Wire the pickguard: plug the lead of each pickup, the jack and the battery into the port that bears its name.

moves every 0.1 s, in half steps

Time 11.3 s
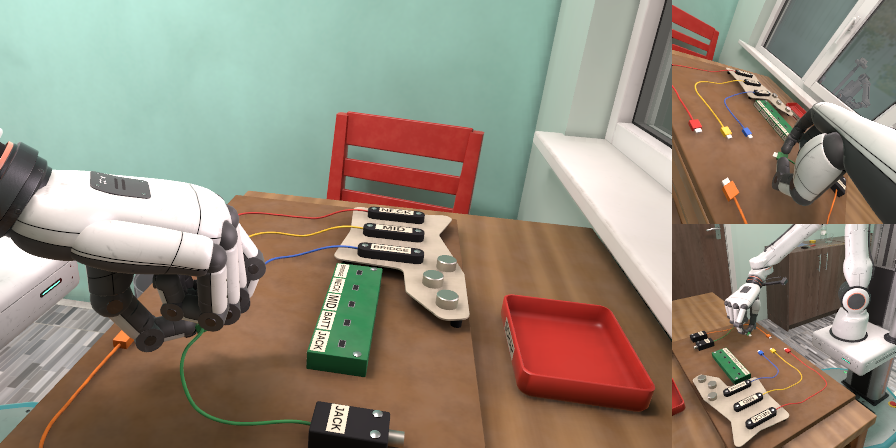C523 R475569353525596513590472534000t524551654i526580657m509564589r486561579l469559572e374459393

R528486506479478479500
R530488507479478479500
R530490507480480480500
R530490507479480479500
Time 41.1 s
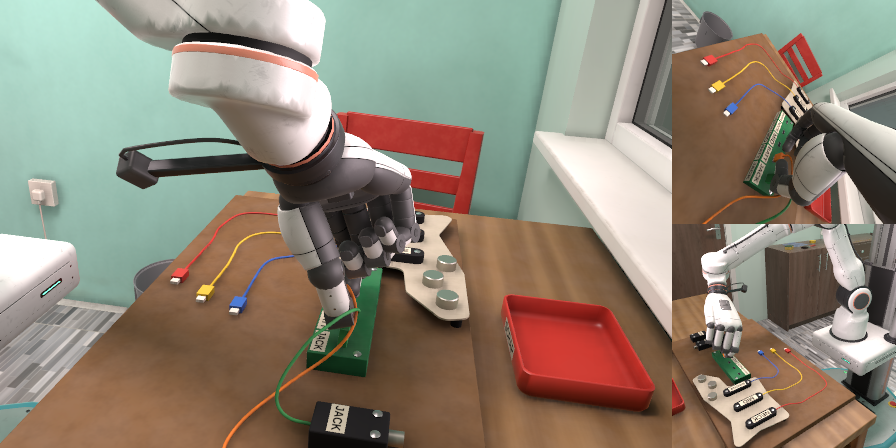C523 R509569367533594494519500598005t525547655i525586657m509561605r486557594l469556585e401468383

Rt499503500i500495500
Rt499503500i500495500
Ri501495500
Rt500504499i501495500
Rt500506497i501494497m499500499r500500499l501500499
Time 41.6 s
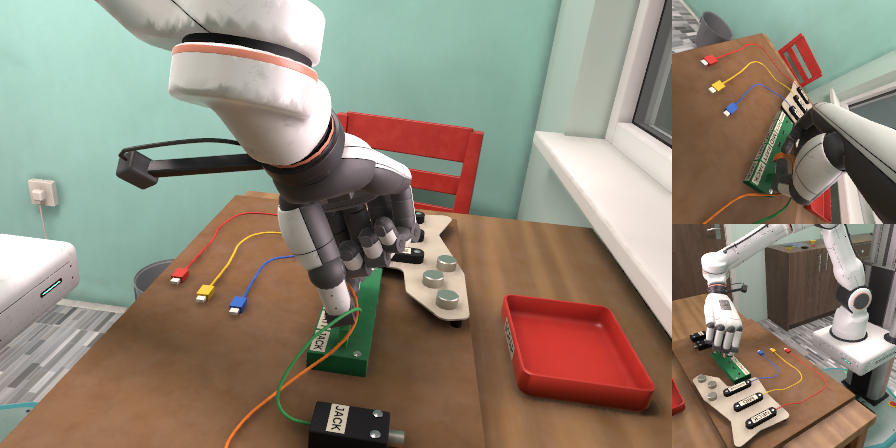C523 R509569367533594494519500598001t525549655i526581657m509561605r486557594l469556585e401468383

Rt502517492i503485491m500500496r500500496l501500496
Rt503526486i505476484m500499495
Rm500500495r500500496l501501496
Rt503526486m500500495r500500496l501501496
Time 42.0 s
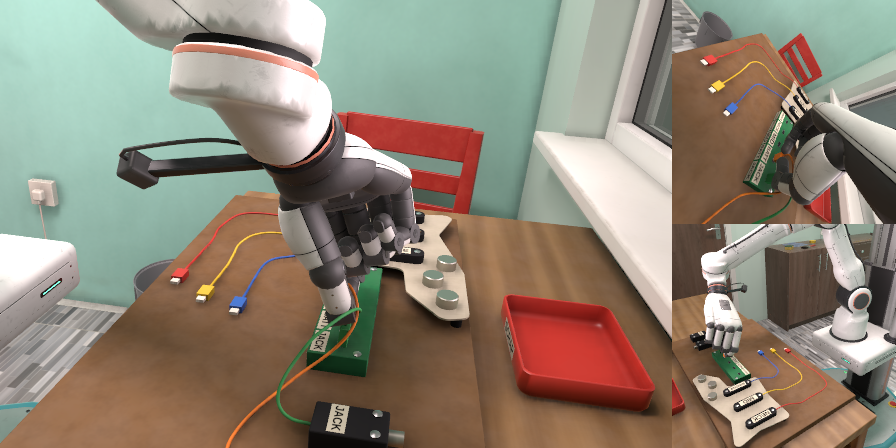C523 R509569367533594494519500598000t525551655i526579656m509561601r486557590l470556581e402468383

Rt503527485i505476484m500500495r500500496
Ri505475484m500500496r500501496l500501497
Rt504528484i506474483m500500496r500501496l500501497
Rm500500496r500501496l500501497
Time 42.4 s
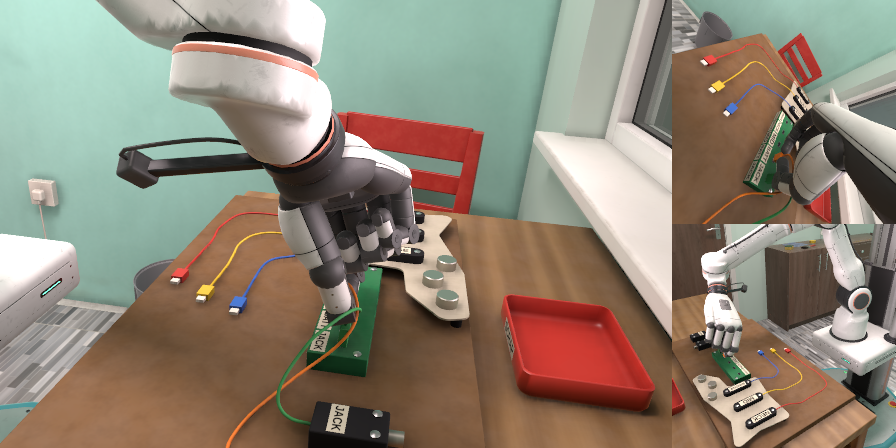C523 R509568367533594494519500598000t525551655i526579657m509561595r486558585l470557576e401468383

R499502499
R499504499m500501497r499501497l500501497
R499506499
R499508499
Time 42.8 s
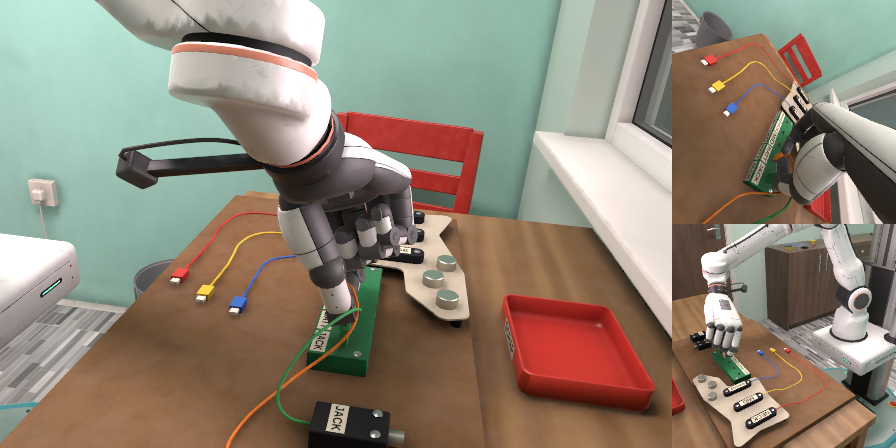C523 R509569367533594494519500598000t525551655i526579657m509562591r486558581l469558573e402468383

R499510499m500502498r500502499l500501499
R499510499
R499512499
Rr499502499
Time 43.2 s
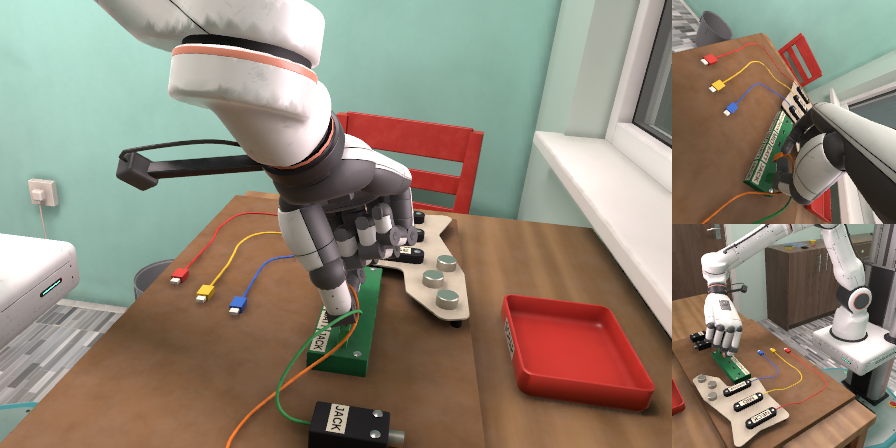C523 R509569367533594494519500598000t524551655i526579657m509564589r486560580l469560572e402468382

R497514497
R497516497
hold
R496516499
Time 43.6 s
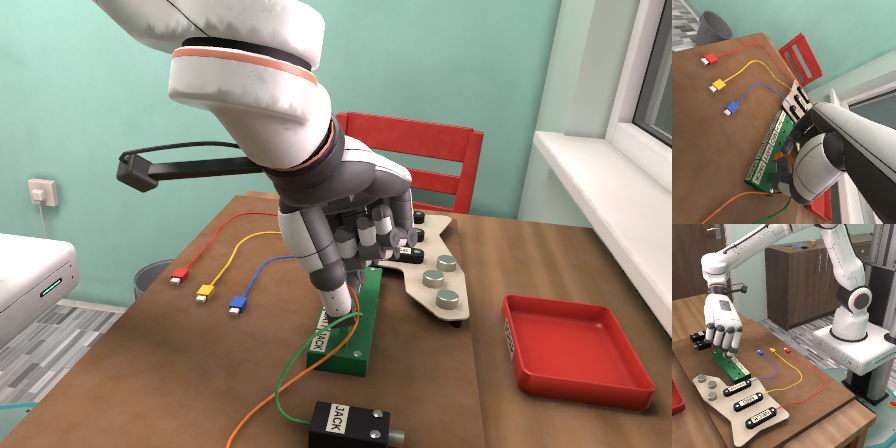C523 R509569367533594494519500598000t524551655i526579657m509564589r485561579l469560572e402468382

R497518497
R497520497
R499522499
hold
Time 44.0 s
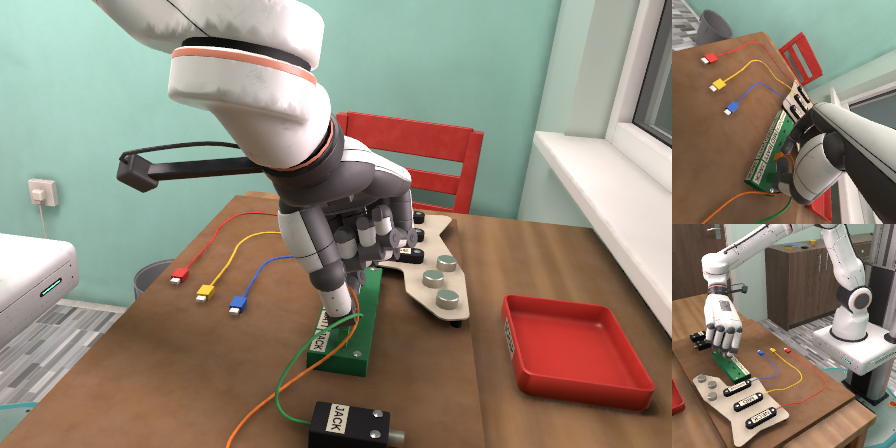C523 R510569367534594493519500598000t524551655i526579657m509564589r485561579l469560572e402468382

hold
R497522497
R497524497
R497526497
R497528497
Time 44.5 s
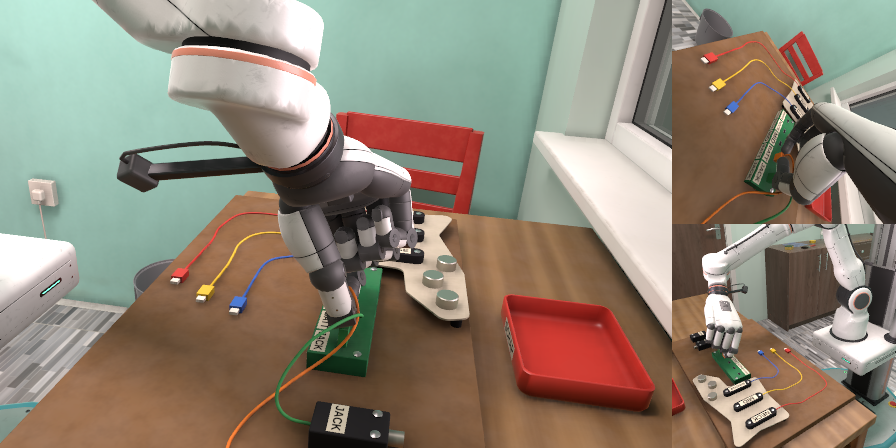C523 R510569367534594493519501598000t524551655i526579657m509564589r485561579l469560572e402468383

hold
R497530497
hold
hold
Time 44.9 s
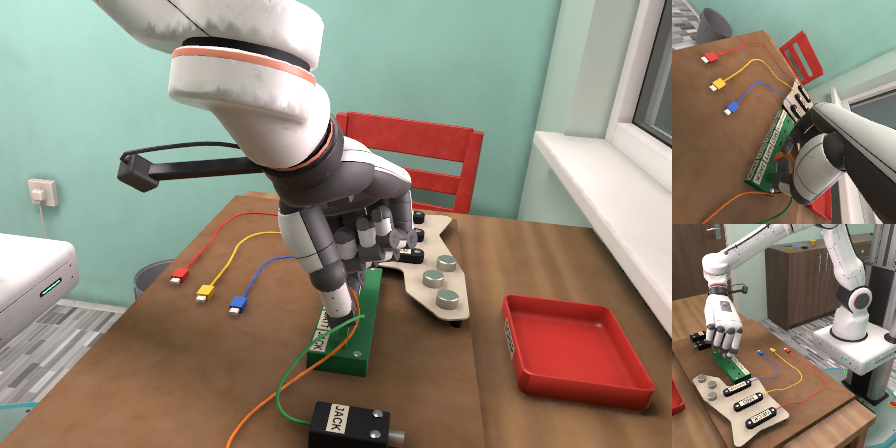C523 R510570367534594492520501598000t524551654i526580657m509564589r485561579l469560572e402468383

R497530497
R497532497
R497534497
hold
R497536497
R497538497
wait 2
R497540497
hold
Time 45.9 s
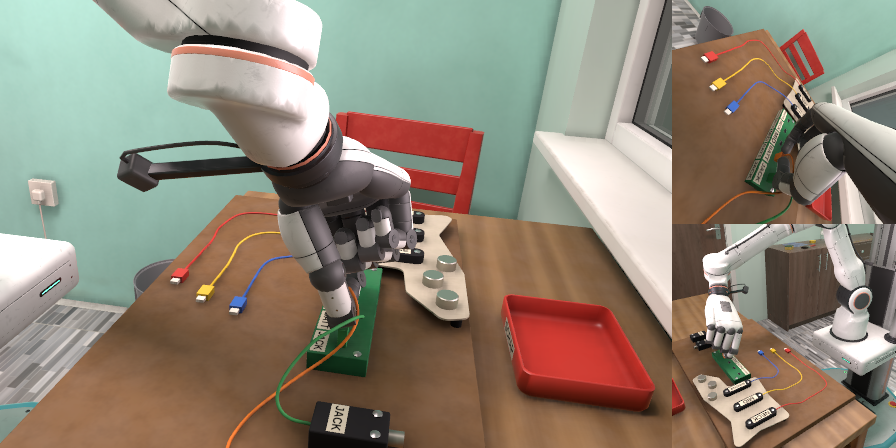C523 R509570367534594491520502598000t524552654i526580657m509564589r485561579l469560572e401468383

R497542497
R497544497
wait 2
R497534497t504525487i505476485m500499501r500499501l501499501
R497524497t502512493i502488492m500498507r500500504l502497504
R499512499t501498499i500504498m500501510r501495508l501498507
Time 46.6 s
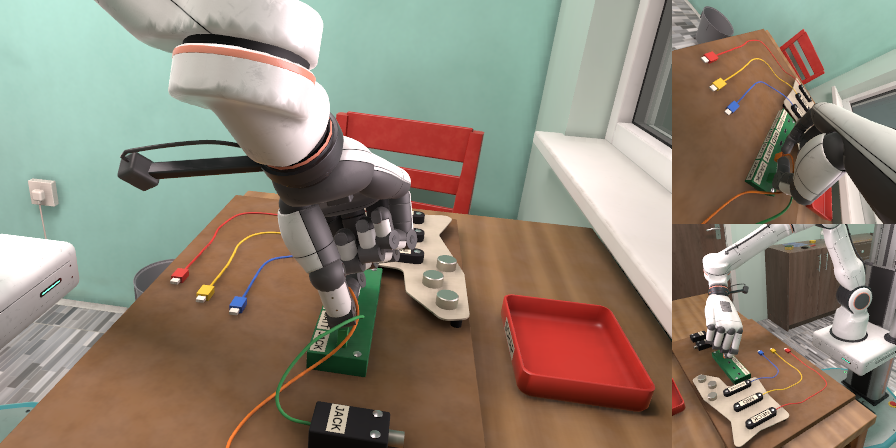C523 R509570367533594491520502598000t524552654i526580657m509563591r485561581l469558573e401468383

R497504500t501492501i499509500m500499513r500498507l501498507
R497500500t501491502i499511501
R499498499t501490502r500500503l500500502
Rt501492502i500502500m499500503r500500503l500500502
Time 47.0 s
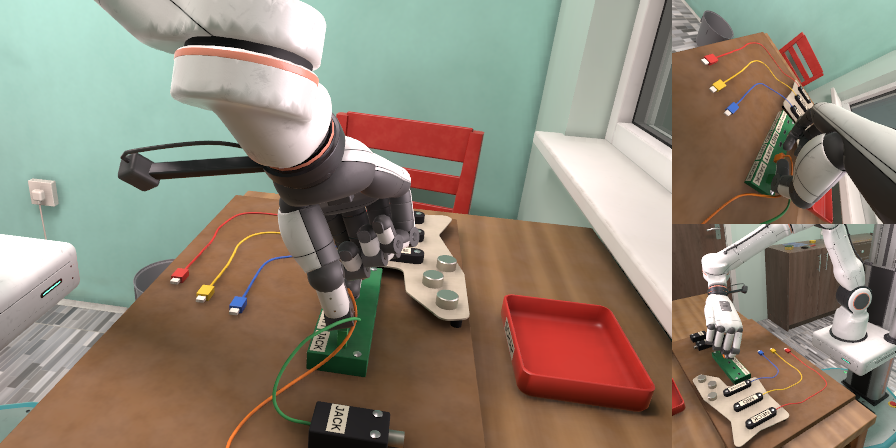C523 R509569367533594493519500598008t525546653i525591657m509562603r486558588l469557580e402468383

Rt500493502i500499500r500500503l500500502
Rt500493503r500500503l500500502
Rr500500503l501500502
R497502497500498500500r500499502
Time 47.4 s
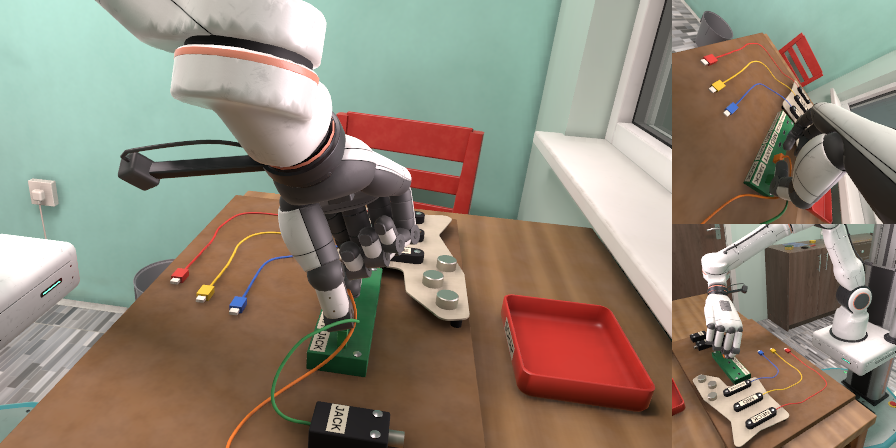C523 R509569367533594494519500598011t525544654i525590657m508562605r486558592l469557583e402468383

R492494497499488504500l501499501
R486484500496478510500l500499501
R482480504494474511500
R479478510493470513500t500503500
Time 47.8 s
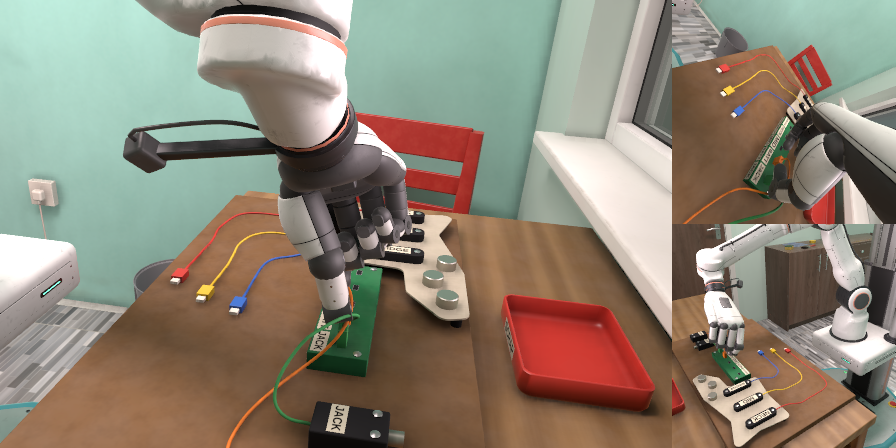C523 R507567367530595494508503600016t525539656i525590657m508562605r486557593l469556584e404469382

R476478512491468514500t500505499
R474480514490470515500
R472484514490470515500
R469486517491468514500
